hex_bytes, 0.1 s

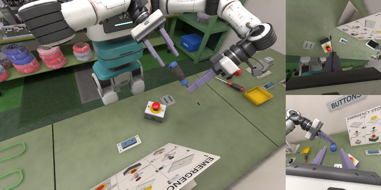R 111 286 437, 61 61 -50, -79 48 -38, 55. L 208 375 361, -58 81 -8, -37 -35 -86, 5. Base. Camera 638, 2 76 65, 100 -3 0

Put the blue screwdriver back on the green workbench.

80080080080080080092F800800800800800800FF5800800800
